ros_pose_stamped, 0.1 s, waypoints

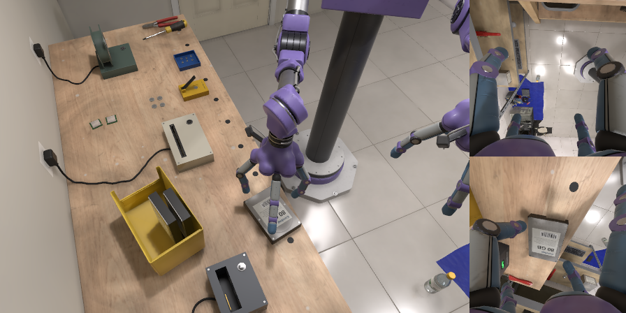R 795 -239 964, 22 -1 -97, -11 99 -3, 114, tips 0 -69 179, 146 0 157, 0 65 178, -142 0 161. L 780 132 1177, 0 2 -100, -15 -99 -2, 195, tips 0 110 179, 110 0 179, 0 -110 179, -110 0 179. Camera 1273 -239 1787, -57 -12 -81, -20 98 -1
right_pose: {position: {x: 0.7945, y: -0.2393, z: 0.9642}, orientation: {x: -0.057, y: 0.992, z: -0.009, w: 0.112}}
right_gripper: {position: 0.1143}
right_thumb: {thumb_x: 0.0000, thumb_y: -0.0693, thumb_z: 0.1786}
right_index: {index_x: 0.1460, index_y: 0.0000, index_z: 0.1574}
right_middle: {middle_x: -0.0004, middle_y: 0.0647, middle_z: 0.1785}
right_ring: {ring_x: -0.1422, ring_y: 0.0000, ring_z: 0.1610}
left_pose: {position: {x: 0.7797, y: 0.1321, z: 1.1771}, orientation: {x: -0.997, y: 0.077, z: 0.001, w: 0.009}}
left_gripper: {position: 0.1954}
left_thumb: {thumb_x: 0.0000, thumb_y: 0.1098, thumb_z: 0.1788}
left_index: {index_x: 0.1099, index_y: 0.0000, index_z: 0.1788}
left_middle: {middle_x: 0.0000, middle_y: -0.1099, middle_z: 0.1788}
left_ring: {ring_x: -0.1099, ring_y: 0.0000, ring_z: 0.1788}

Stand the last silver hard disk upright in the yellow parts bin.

right_pose: {position: {x: 0.7944, y: -0.2423, z: 0.9645}, orientation: {x: -0.100, y: 0.989, z: -0.004, w: 0.107}}
right_gripper: {position: 0.1086}
right_thumb: {thumb_x: 0.0000, thumb_y: -0.0667, thumb_z: 0.1787}
right_index: {index_x: 0.1448, index_y: 0.0000, index_z: 0.1582}
right_middle: {middle_x: -0.0004, middle_y: 0.0641, middle_z: 0.1783}
right_ring: {ring_x: -0.1452, ring_y: 0.0000, ring_z: 0.1578}
left_pose: {position: {x: 0.7789, y: 0.1321, z: 1.1773}, orientation: {x: -0.996, y: 0.084, z: 0.001, w: 0.012}}
